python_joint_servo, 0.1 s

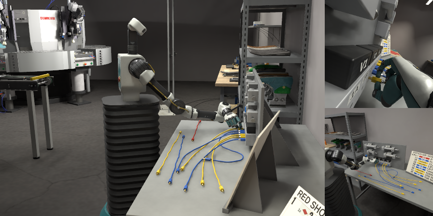R joints 39 7 42 -68 -85 121, 559 -478 62, 20 -61 -76, -35 -77 53, 4, tips 18 32 108, 23 56 111, 7 46 62, -10 43 55, -22 42 50. Torso joints 372. Base. Camera -307 -2281 651, 21 95 -22, 98 -22 -1
arm.servo_j([0.682, 0.127, 0.742, -1.186, -1.482, 2.111])
arm.gripper.move(0.004)
arm.move_thumb(0.018, 0.032, 0.108)
arm.move_index(0.023, 0.056, 0.111)
arm.move_middle(0.007, 0.046, 0.062)
arm.move_ring(-0.010, 0.043, 0.055)
arm.move_little(-0.022, 0.042, 0.050)
torso.move(0.372)
base.move(0.000, 0.000, 0.000)

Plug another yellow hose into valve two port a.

arm.servo_j([0.687, 0.125, 0.736, -1.189, -1.479, 2.113])
arm.gripper.move(0.000)
arm.move_thumb(0.018, 0.039, 0.103)
arm.move_index(0.021, 0.044, 0.103)
arm.move_middle(0.007, 0.046, 0.063)
arm.move_ring(-0.010, 0.043, 0.056)
arm.move_little(-0.022, 0.042, 0.051)
